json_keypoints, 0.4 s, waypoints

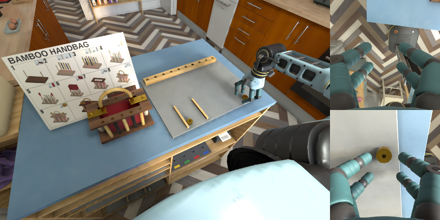R 323 -597 37, 0 0 -100, -98 19 0, 39, tips 18 -28 131, 19 28 131, -19 27 131, -19 -28 131. L 342 279 370, 0 0 -100, 0 -100 0, 40, tips 19 28 131, 19 -28 131, -19 -28 131, -19 28 131. Base. Head -31 54. Camera 115 -39 560, 51 -30 -81, -51 -86 0
{"right": {"points": [323.6, -596.7, 157.4, 352.5, -602.6, 37.3, 294.2, -591.1, 37.4], "thumb": [18.4, -27.6, 130.8], "index": [18.6, 28.0, 131.0], "middle": [-18.6, 27.5, 130.6], "ring": [-18.6, -27.5, 130.7]}, "left": {"points": [342.3, 278.2, 490.2, 342.5, 248.5, 370.1, 342.4, 308.6, 370.3], "thumb": [18.6, 28.2, 131.1], "index": [18.6, -28.1, 131.1], "middle": [-18.6, -28.1, 131.1], "ring": [-18.6, 28.2, 131.1]}, "base": [0.0, 0.0, 0.000], "head": [-0.535, 0.939]}

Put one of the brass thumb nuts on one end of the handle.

{"right": {"points": [324.7, -595.3, 145.4, 353.9, -601.4, 25.4, 295.2, -589.3, 25.5], "thumb": [18.4, -28.2, 130.7], "index": [18.6, 28.9, 131.1], "middle": [-18.6, 27.6, 130.6], "ring": [-18.6, -27.9, 130.5]}, "left": {"points": [342.5, 278.2, 490.1, 342.7, 248.4, 370.1, 342.5, 308.5, 370.2], "thumb": [18.6, 27.6, 131.3], "index": [18.6, -27.6, 131.6], "middle": [-18.6, -27.6, 131.6], "ring": [-18.6, 27.6, 131.5]}, "base": [0.1, 0.2, 0.000]}
